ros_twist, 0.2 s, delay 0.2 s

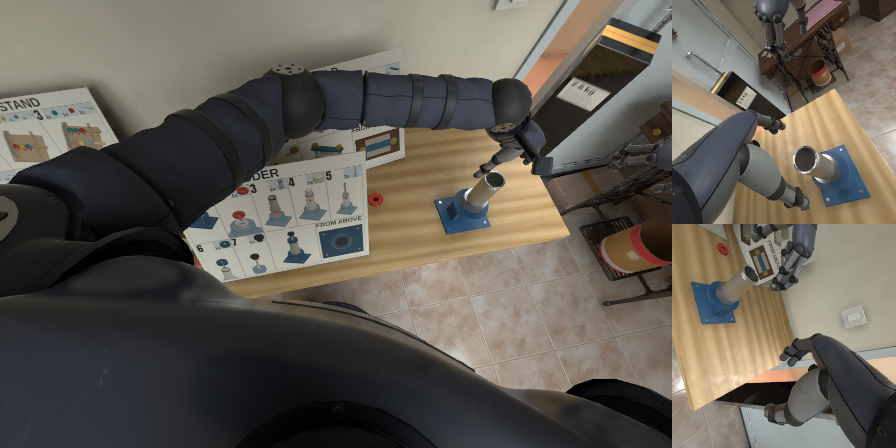R 579 -463 263, 30 -13 -95, 42 91 1, 65, tips 15 7 124, 23 87 125, 6 87 125, -10 40 66, -21 40 60. L 542 -216 238, 2 -2 -100, -61 79 -3, 96, tips 15 10 124, 23 -102 125, 6 -105 125, -10 -40 66, -21 -39 60. Base. Head 18 68. Camera 104 15 758, 36 12 -93, 31 -95 0

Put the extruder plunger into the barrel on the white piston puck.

right_twist: {linear: {x: 0.000, y: 0.000, z: 0.000}, angular: {x: 0.00, y: 0.00, z: 0.00}}
right_gripper: {position: 0.065}
right_thumb: {thumb_x: 0.000, thumb_y: 0.000, thumb_z: 0.000}
right_index: {index_x: 0.000, index_y: 0.000, index_z: 0.000}
right_middle: {middle_x: 0.000, middle_y: 0.000, middle_z: 0.000}
right_ring: {ring_x: 0.000, ring_y: 0.000, ring_z: 0.000}
right_little: {little_x: 0.000, little_y: 0.000, little_z: 0.000}
left_twist: {linear: {x: 0.073, y: 0.224, z: 0.053}, angular: {x: -0.29, y: -0.59, z: -0.15}}
left_gripper: {position: 0.055}
left_thumb: {thumb_x: 0.001, thumb_y: -0.061, thumb_z: 0.002}
left_index: {index_x: 0.000, index_y: 0.057, index_z: 0.001}
left_middle: {middle_x: 0.000, middle_y: 0.047, middle_z: 0.000}
left_ring: {ring_x: 0.000, ring_y: 0.000, ring_z: 0.000}
left_little: {little_x: 0.000, little_y: 0.000, little_z: 0.000}
cmd_vel: {linear: {x: 0.000, y: 0.000}, angular: {z: 0.00}}
head: {pan: 0.00, tilt: 0.00}
